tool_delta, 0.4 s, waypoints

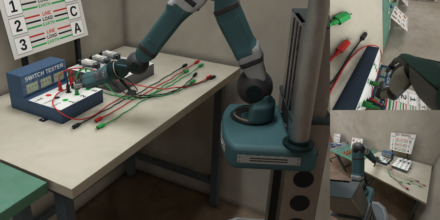R -291 567 1394, -52 55 66, -83 -13 -55, 19, tips 17 23 106, 17 71 107, 6 44 73. Base. Camera 667, 0 43 90, 100 1 0

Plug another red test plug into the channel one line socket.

R511496482507529520501t499499500i500501500m500500500 B500500500
